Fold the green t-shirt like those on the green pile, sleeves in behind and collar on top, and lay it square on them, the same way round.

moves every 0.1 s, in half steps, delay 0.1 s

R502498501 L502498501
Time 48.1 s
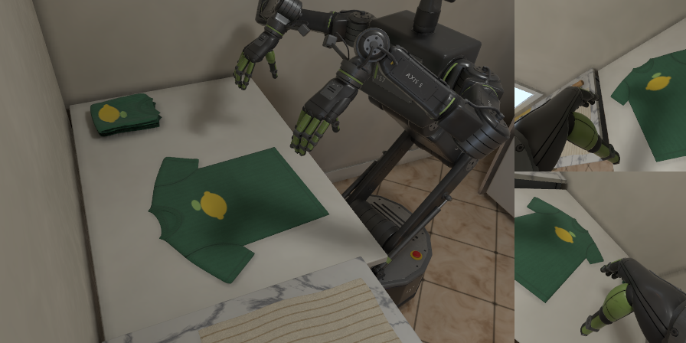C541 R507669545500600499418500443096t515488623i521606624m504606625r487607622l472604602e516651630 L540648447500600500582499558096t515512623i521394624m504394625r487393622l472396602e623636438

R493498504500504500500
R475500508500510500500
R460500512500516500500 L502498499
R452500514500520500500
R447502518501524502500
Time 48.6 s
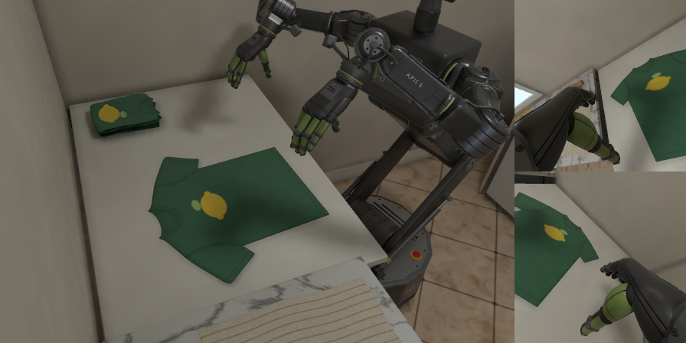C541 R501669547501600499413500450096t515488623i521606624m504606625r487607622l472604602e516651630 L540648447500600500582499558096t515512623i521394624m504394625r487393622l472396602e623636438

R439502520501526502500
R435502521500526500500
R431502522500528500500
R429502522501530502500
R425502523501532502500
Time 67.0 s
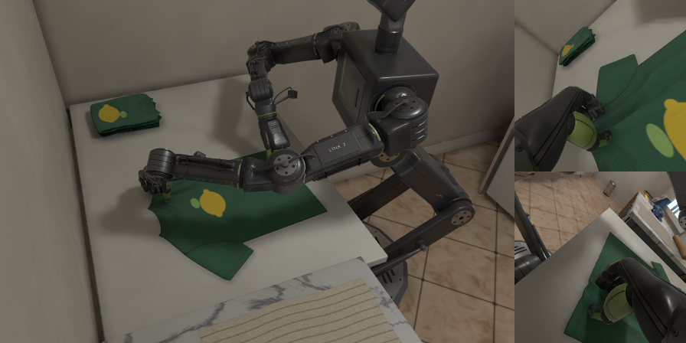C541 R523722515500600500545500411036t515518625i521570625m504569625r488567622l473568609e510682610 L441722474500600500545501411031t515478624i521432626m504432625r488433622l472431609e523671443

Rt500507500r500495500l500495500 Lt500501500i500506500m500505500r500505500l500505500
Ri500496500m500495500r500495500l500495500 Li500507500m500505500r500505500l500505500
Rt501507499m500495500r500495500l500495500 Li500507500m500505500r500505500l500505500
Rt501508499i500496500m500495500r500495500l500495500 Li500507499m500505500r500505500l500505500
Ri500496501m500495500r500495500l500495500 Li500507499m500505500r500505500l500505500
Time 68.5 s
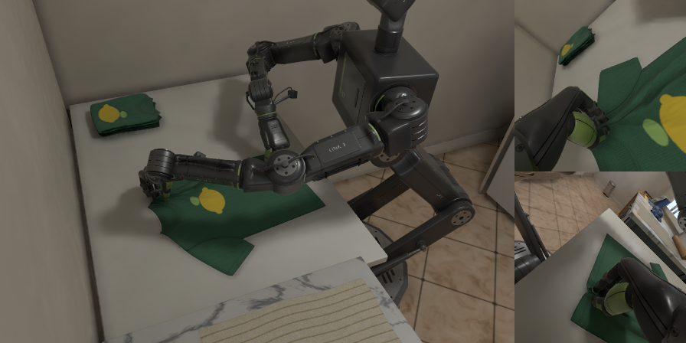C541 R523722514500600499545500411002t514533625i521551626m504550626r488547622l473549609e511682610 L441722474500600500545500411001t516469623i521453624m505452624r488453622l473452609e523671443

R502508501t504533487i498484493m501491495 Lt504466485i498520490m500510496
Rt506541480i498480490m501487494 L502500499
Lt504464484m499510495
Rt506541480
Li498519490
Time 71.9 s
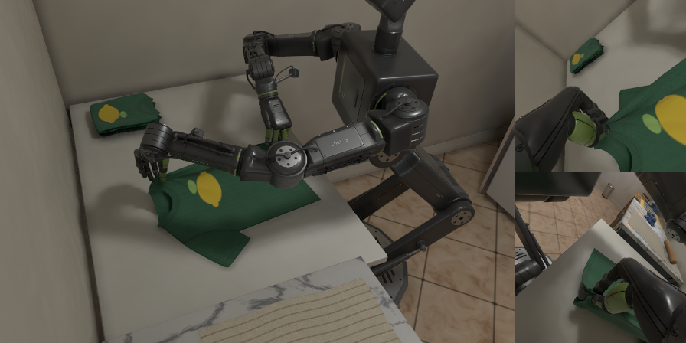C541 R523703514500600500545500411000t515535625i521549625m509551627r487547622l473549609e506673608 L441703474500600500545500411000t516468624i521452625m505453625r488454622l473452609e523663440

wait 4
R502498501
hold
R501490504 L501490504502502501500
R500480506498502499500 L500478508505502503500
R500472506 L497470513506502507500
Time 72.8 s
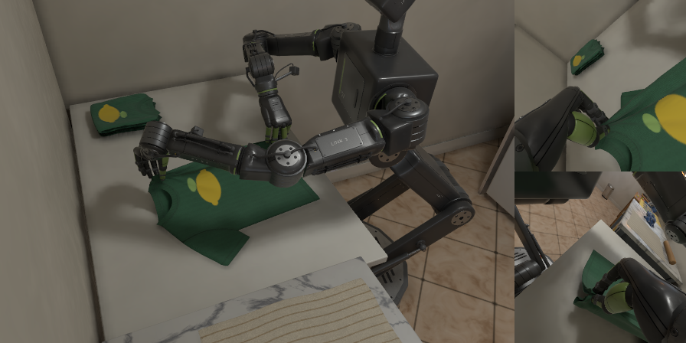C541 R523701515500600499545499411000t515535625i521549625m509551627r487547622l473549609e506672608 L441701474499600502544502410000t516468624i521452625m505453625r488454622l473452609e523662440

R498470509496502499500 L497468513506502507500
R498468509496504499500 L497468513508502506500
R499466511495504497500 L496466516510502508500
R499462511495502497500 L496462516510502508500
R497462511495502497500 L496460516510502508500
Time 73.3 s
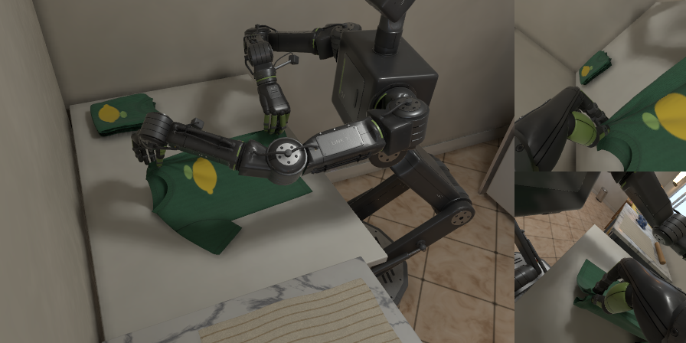C541 R522693517502600495542494409000t515535625i521549625m509551627r487547622l473549609e507669612 L439693478493599509542511410000t516468624i521452625m505453625r488453622l473452609e522661440

R497460511495504497500 L496458517510502508500
R497458511493504498500 L496456517510502508500
R499456513493502498500 L496456516510502508500
R497456513495502497500 L494456516511502510500m500510494
R495454514495502497500 L496454516511502510500
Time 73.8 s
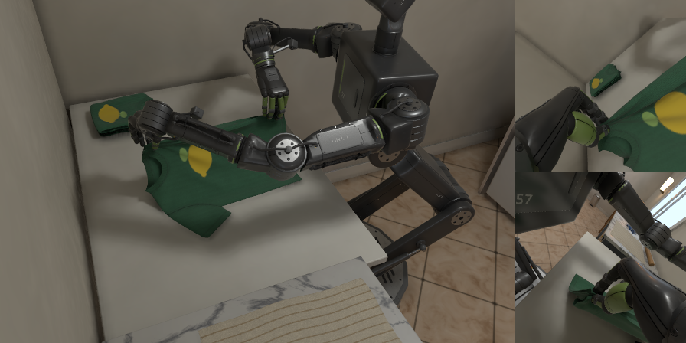C541 R521682521505599489539488409000t515535625i521550625m509551627r487547622l473549609e508665616 L437681483486597519539523411000t516468624i521452625m505453625r488453622l473452609e522658441

R497452513495502497500 L496452516513502509500
R497452513493502498500 L496450516513500509500e497484503
R497452513493500498500 L498452515510500508500e497480503
R497450513495500497500 L497452513510500508500
R497452513495500497500 L497450513513500509500
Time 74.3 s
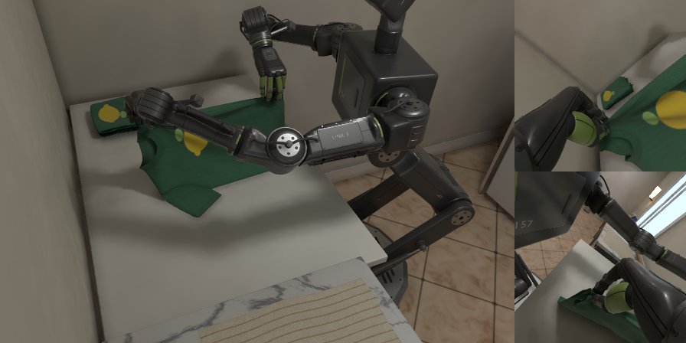C541 R520669524507598483538482409000t515535625i521550625m509551627r487547622l473549609e509661619 L435668488478593529536535414000t516467624i521452625m503453625r488454622l473452609e521654441

R495452514493500498500 L497452513512500507500
R495452512493500498500 L497452513512500507500
R497452513495500497500e501482504 L497452513512498507500
R497452513495500497500e502482506 L499452511510498508500
R497454513496500499500e501484502 L501452510510500508500
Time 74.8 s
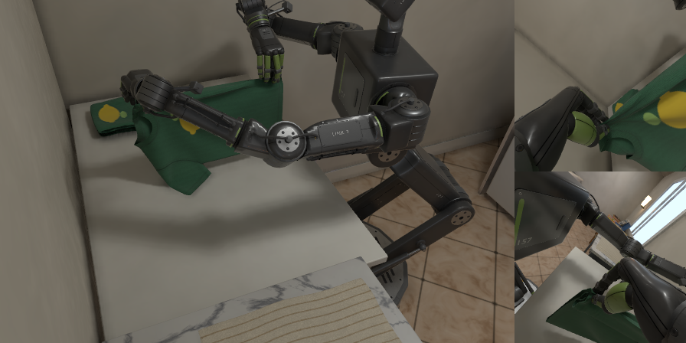C541 R518655528510597477537475411000t515535625i521550625m509551627r487547622l473549609e510657620 L433655492471588539534547418000t516467624i521451625m503453625r488454622l473452609e521651443

R499454511496500499500e501484504 L499456511510500508500
R498456509493500498500 L498454509510498508500
R497460511495500497500 L500460508510498506500
R497460511496500499500 L500460508510498506500
R499460511496500499500 L500460508510498506500
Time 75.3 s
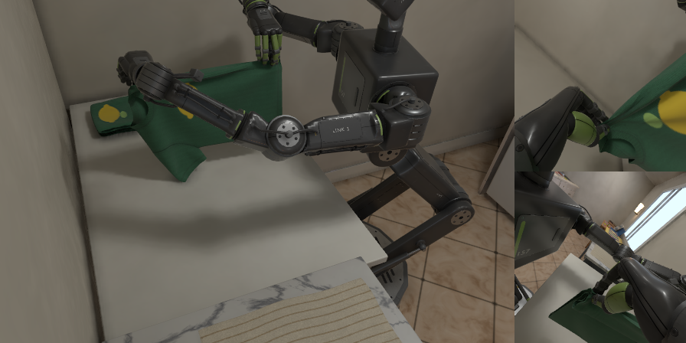C541 R517644531512595473537470412000t515536625i521550625m509551627r487547622l473549609e510653621 L432644496465582546531557424000t516467624i521451625m503453625r488454622l473452609e520648444

R498462509496500499500 L501464504509498504500
R500466508498500499500 L501466504507498504500
R500468506498500499500 L501468504507498504500
R500470506498500499500 L501470504507498502500
R499480504498500499500 L502480501
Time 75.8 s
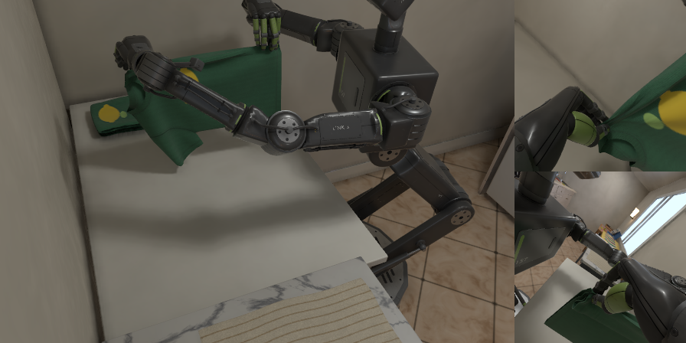C541 R516634534513594469536467413000t515536625i521550625m509551627r487547622l473549609e510649621 L431634498462576552530563429000t516467624i521451625m503453625r488454622l473452609e520646446

L504492501501500502500
hold
hold
hold
hold
hold
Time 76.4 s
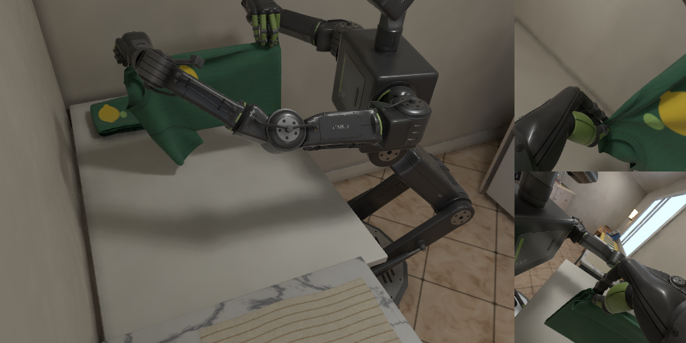C541 R515633534513594468536466413000t515536625i521550625m509551627r487547622l473549609e510649620 L431633498461576552530564429000t516467624i521451625m503453625r488454622l473452609e520645446

R505498497
hold
L503496497
hold
hold
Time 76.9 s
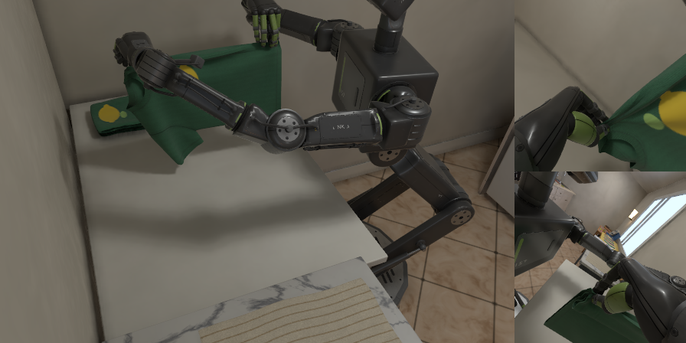C541 R516633534513594468536466413000t515536625i521550625m509551627r487547622l473549609e510649620 L431633498461576552530564429000t516467624i521451625m503453625r488454622l473452609e520645446

L504498499
hold
hold
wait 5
R504510493502500501500 L506510492
R509522485 L509520487498500499500
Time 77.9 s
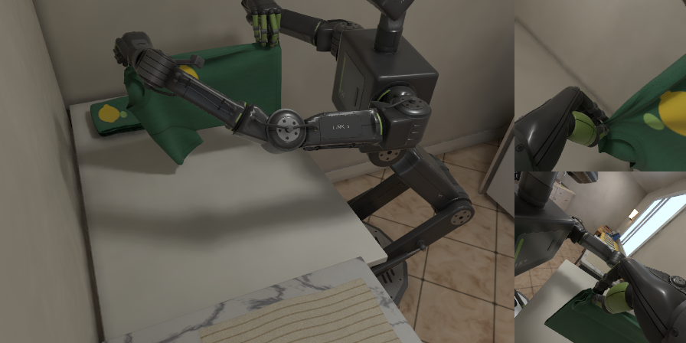C541 R516633534513594468536466413000t515536625i521550625m509551627r487547622l473549609e510649620 L431633498461576552529564429000t516467624i521451625m503453625r488454622l473452609e520645446

R510526481502500501500 L508526482
R511526480504500501500 L509526479496500499500
R513526478505500503500 L511526479496500499500
R512526474505500503500 L512526476498500499500
R513528472504500501500e493504489 L514528474498500499500
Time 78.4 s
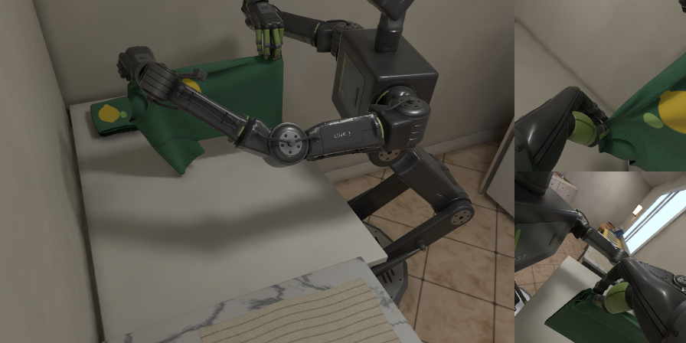C541 R518641529511595472537470412000t515536625i521550625m509551627r487547622l473549609e509651619 L433641493462578549531561427000t516467624i521451625m503453625r488454622l473452609e522650441

R515528469504500501500e493500487 L515526469496500499500e509514473
R516528467505500503500 L517528469495500497500e515512469
R518528464505500503500 L516526465496500499500
R517530463505500503500 L515530463496500499500
R517532463505500503500 L515532463496500499500
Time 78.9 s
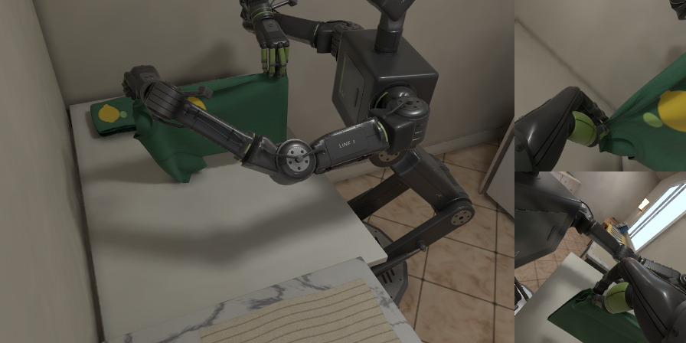C541 R521650520510597477537475411000t515536625i521550625m509551627r487547622l473549609e506651614 L437649484463581546532558425000t516467624i521451625m503453625r488454622l473452609e525656433

R517532463505500503500 L518532464496500499500
R519534462505500503500 L517534463495500497500
R519536462505500503500 L517536463
R517536463507500502500 L518536464498502499500
R519536462507500502500 L517538463495500497500
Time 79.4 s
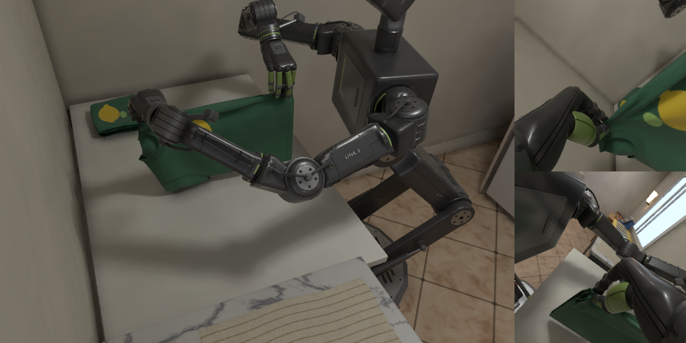C541 R526660509508598482538481409000t515536625i521550625m509551627r487547622l473549609e502652606 L441660474465583543533554423000t516467624i521451625m503453625r488454622l473452609e530662426

R519536462505500503500 L517536463495500497500
R519538460505500503500 L517536463496500499500
R519538460507500502500 L517538461494500500500
R519538460507500502500 L519540460493500498500
R519538460505500503500e491500459 L519540462495500497500
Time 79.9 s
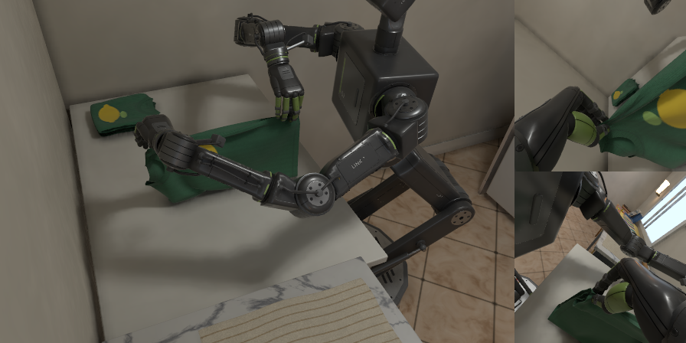C541 R530671498505599489538488408000t515535625i521550625m509551627r487547622l473549609e499653594 L446671462466586539533550420000t516467624i521451625m503453625r488454622l473452609e535668420

R519540460505500503500 L517538463495500497500e518510481
R519540462505500503500 L517538463493500498500
R519538462503500503500 L517536463493500498500
R519538462503500503500 L518540464493500498500
R517538463505500503500 L515540463493500498500
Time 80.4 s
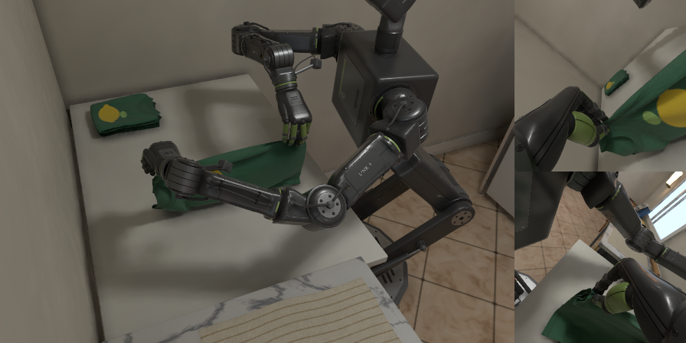C541 R535683487503600494539494408000t515535625i521550625m509551627r487547622l473549609e497654581 L450683451468588535535545417000t516467624i521451625m503453625r488454622l473452609e541671415

R517540463505500503500 L515538463493500498500
R518540464504500501500 L516538465493500498500
R518536464502500501500 L516536467493500498500
R518534464502500501500 L516536467493500498500
R518534466502502501500 L516532467493500498500
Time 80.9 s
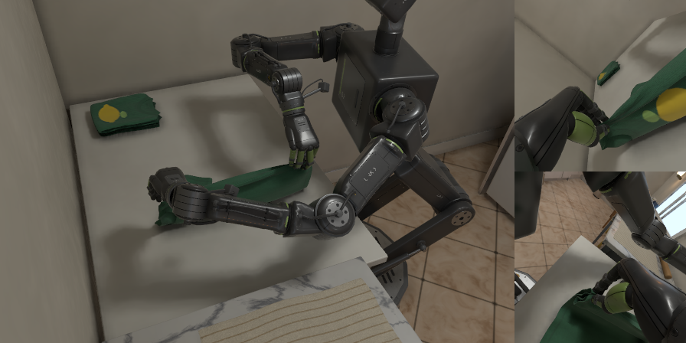C541 R539694476501600499539499408000t515535625i521550625m509551627r487547622l473549609e497658568 L455694441471591529536539415000t516467624i521451625m503453625r488454622l473452609e546675412

R518534466 L516532467493500498500
R516530467 L514530467495500497500
R515528469 L515528469495500497500
R515526469 L515526471493500498500
R515524471 L513524472
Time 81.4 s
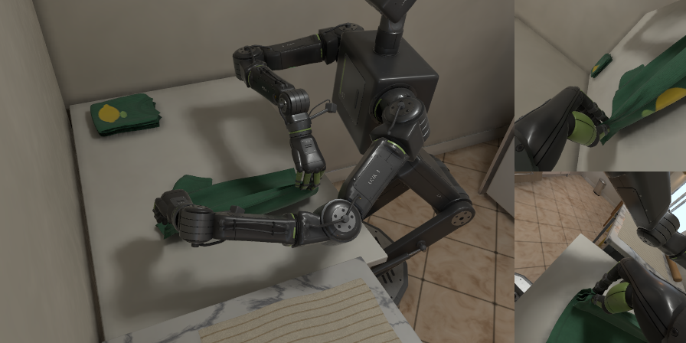C541 R544704466500600500538500408000t515535625i521550625m509551627r487547622l473549609e500662558 L459703431473593524537533413000t516467624i521451625m503453625r488454622l473452609e549677410

R513522472 L513522472496500499500e507496494
R513522472 L513520472493500498500
R514520474 L512518474
R512520476 L510518477496500499500
R513518478 L510516477496500499500
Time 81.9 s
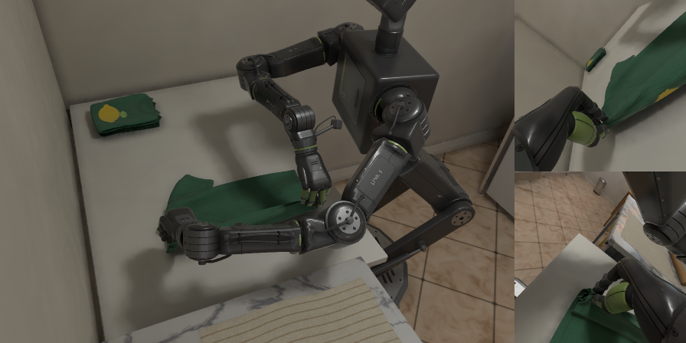C541 R547710458500600500538500408000t515535625i521550625m509551627r487547622l473549609e503666549 L462710423474594521537529412000t516467624i521451625m503454625r488454622l473452609e552677408

R513516478 L511516479496500499500
R510514481 L512514482496500499500
R508506490 L508506490498500499500
R504500499
hold
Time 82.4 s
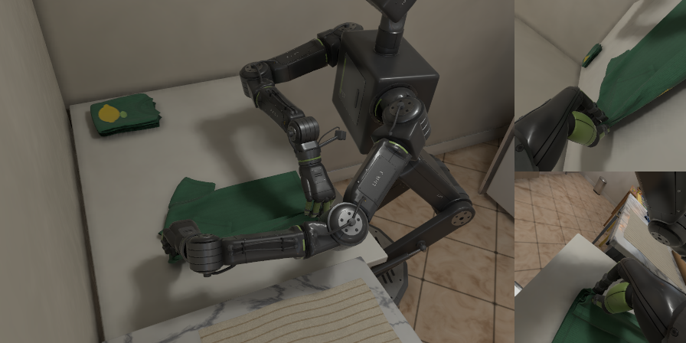C541 R549714453500600500538500408000t515535625i521550625m509551627r487547622l473549609e506668544 L464714417476595518537526411000t516467624i521451625m503454625r488454622l473452609e553677408

hold
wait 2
R501498504 L501496504
Re498494501 L499496504
R501496504
R501496504
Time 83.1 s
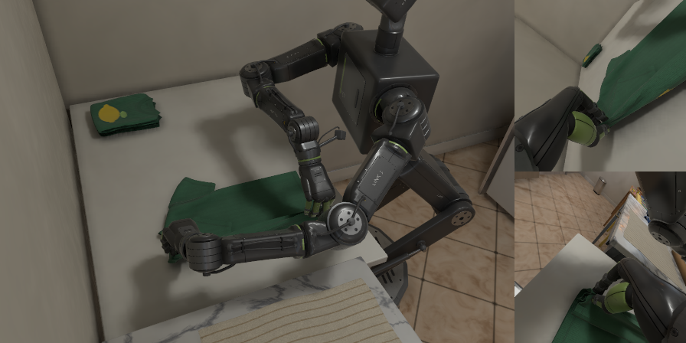C541 R549714453500600500538500408000t515535625i521550625m509551627r487547622l473549609e506668544 L464714418476595518537526411000t516467624i521451625m503454625r488454622l473452609e552677408

hold
hold
R502504499504500501500 L502504501502500501500
R504512499507500504500 L504510499507500504500
R505516497509498504500 L505516497510500506500
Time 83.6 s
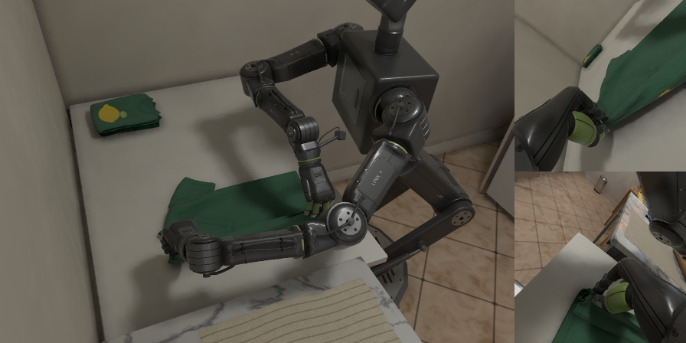C541 R549715453500600502538502408000t515535625i521550625m509551627r487547622l473549609e506667544 L464715418475595519537528411000t516467624i521451625m503454625r488454622l473452609e552677408

R503516495509500504500 L503516497511500503500
R503516497509500504500 L503516497511500503500
R502512499507500504500e511510485 L504512499507500504500
R502506501 L504506501
hold
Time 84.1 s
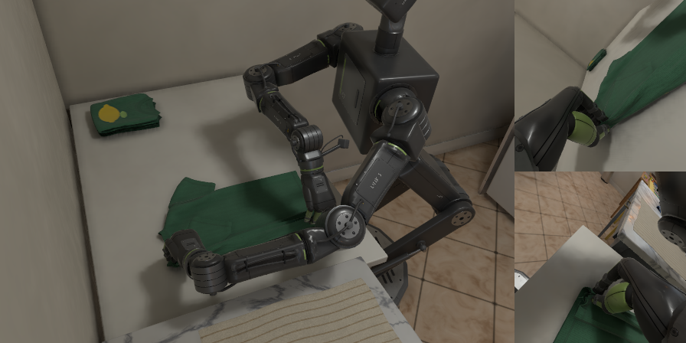C541 R549719452496599510538510408000t515535625i521549625m509551627r487547622l473549609e508668539 L465719417471592528536537414000t516467624i521451625m503454625r488454622l473452609e552680409

R502498501 L501498502500500500500
hold
hold
Rt505539480r500500499l499500500 L502496501t503465485m502509495r500499500l499499500
R502498499t503526488i499491495m496495495r499507501l498507501 Lt502476491i499509496m501500498r499492501l498493501
R504498499t501501498i500513502m495512499r499519501l497519502 L504498499t500498499i500488502m500485501r499479501l497480502
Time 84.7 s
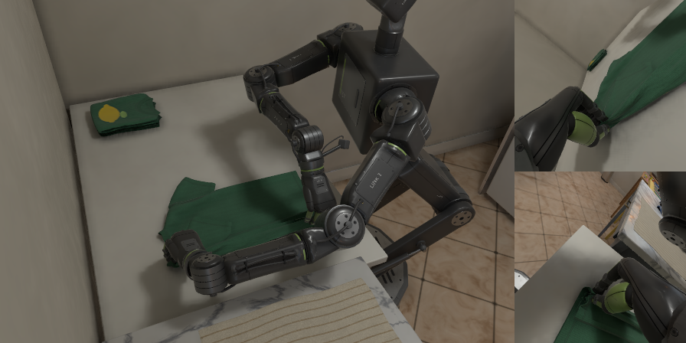C541 R549719452496599510538510408000t515535625i521549625m509551627r487547622l473549609e509668539 L465719417471592528536538414000t516467624i521451625m503454625r488453622l473451609e552681410

R504498499t500482500i500525501m498520500r499529502l500526501 L503498497t499515501i500475501m501473501r499474500l500473500
R503498497t501477500i499522500m498522500r500520499 L503498497t499520501i499475500m501474500r500481500
R503498495i500517499m499514499r501509498l502510499 L503496497t499519501i499481499r501491499l502489499
R503498495t500492500m499508499r501505498l501507498 L505496497t500508500i500491499r501493499l501494499
R505498495t500499500l501504499 L505498495t500504500i500497499
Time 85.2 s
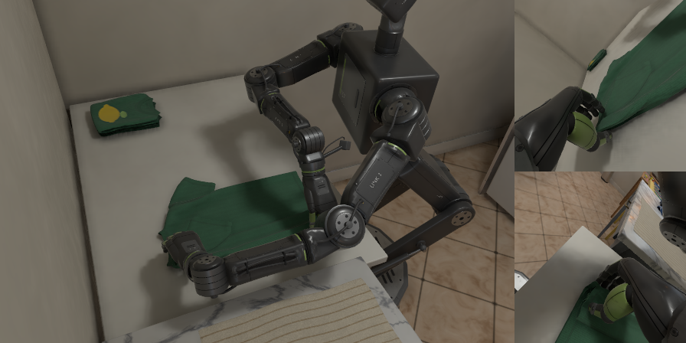C541 R550720451496599510538510408041t515518624i521573626m504574626r487573622l472575610e509668537 L465719416471591528536538414040t515480624i520426626m504425625r487427622l472424610e552680409

R506498492 L506498492t500503500i501500500
R506498490 L506498490498500499500t500504500r500499500
R506498490 L508498490495500497500
R506498490 L508498490
R507498488 L507498488496500499500
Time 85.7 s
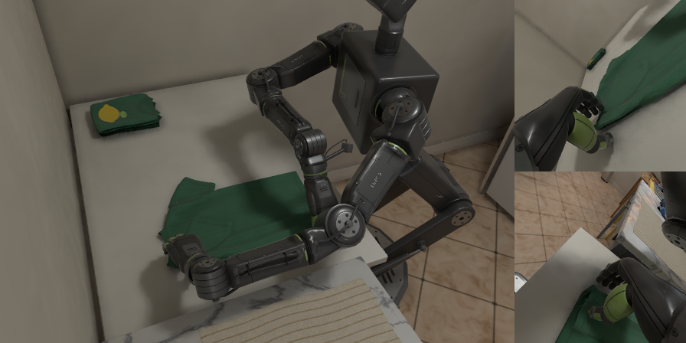C541 R551720448496599510538510408045t515517624i521577626m504577625r487577622l473579609e511669535 L466719413472592526536536414045t515483624i521423626m504423625r487423622l472421609e552679409

R507496486498500499500 L507496488493500498500
R509496485495500497500 L509496487491500496500
R509494485493500498500 L509494487491500496500
R507492488493500498500 L507490488491500496500t500499500
R507490488493500498500 L508486490489500497500t500498500
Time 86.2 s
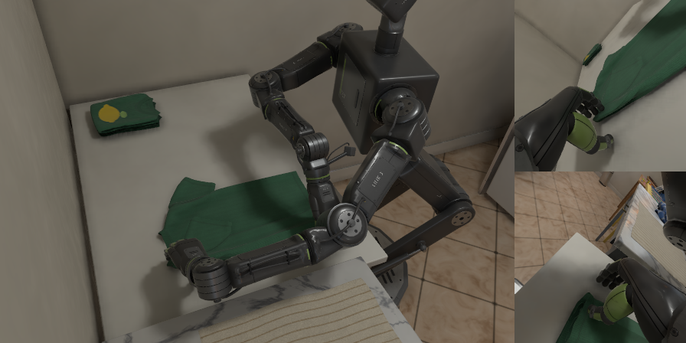C541 R553719444498600507539507408045t515517624i521577626m504577625r487577622l473579609e513669532 L468719408475595520537529412047t515485624i521423626m504423625r487423622l472421609e552677408

R507480488491500498500 L508476490489500497500
R506468490491500498500 L506468490488500495500
R503462497 L503462497489500497500
R501462504498500499500 L501460504489500497500
R498460509 L499458511491500496500e498474492
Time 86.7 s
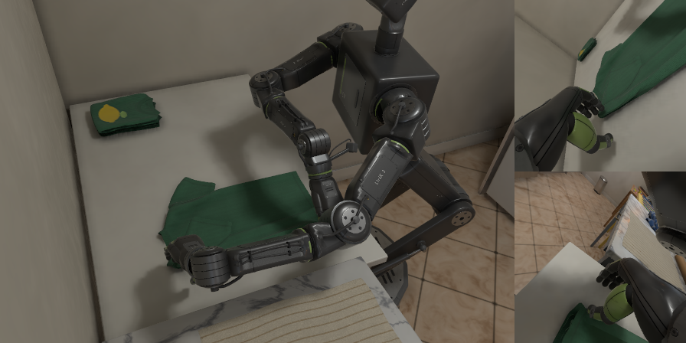C541 R554713440500600501539501408045t515517624i521577626m504577625r487577622l473579609e513668532 L470713405479597511538518409045t515484624i521423626m504423625r487423622l472421609e553673406

R496460516 L496456517493500498500
R495460520e486462510 L495456520493500498500
R493458522e483448515 L494458524493500498500
R492460525e484444517 L492460527496500499500
R494464524e485450521 L492462525498500499500
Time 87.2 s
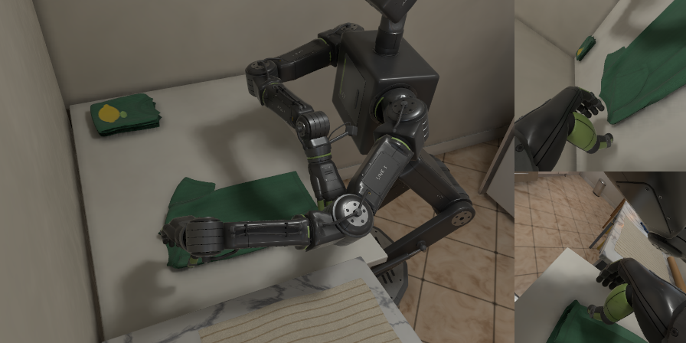C541 R553702444500600500539500408045t515517624i521577626m504577625r487577622l473579609e509660535 L468702409482598503539510408045t515484624i521423626m504423625r487423622l472421609e553668404

R496478517e492468510 L496478517
Re499490502
hold
hold
R496500517t500506500i500494500m500495500r500495500l500496500 L500498523498500499500i500501500r500502500l500502500
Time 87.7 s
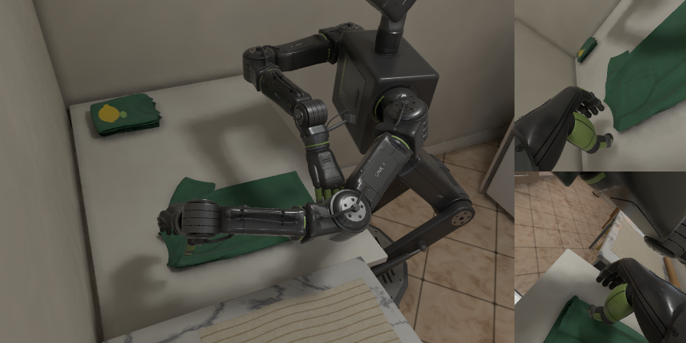C541 R552698447500600500539500408045t515517624i521577626m504577625r487577622l473579609e507653538 L467697412483598502539509408045t515484624i521423626m504423625r487423622l472421609e551666405

R489498536 L496496547497500497500t500494500i500504500m500501500
R485498545t500506500i500494500m500495500r500495500l500496500 L491496562497502495500t500497500i500502500m500503500r500502500
R484498550t500504499i500497499m500499499r500497500l500497500 L493498568496500493500t500492499i500505499
R482500552t501510498i500494499m500497499 L494498572498500492500t500501500i500500499
R483500554t499500500i500500499m500499500 L492500574498500492500t500501500i500499500
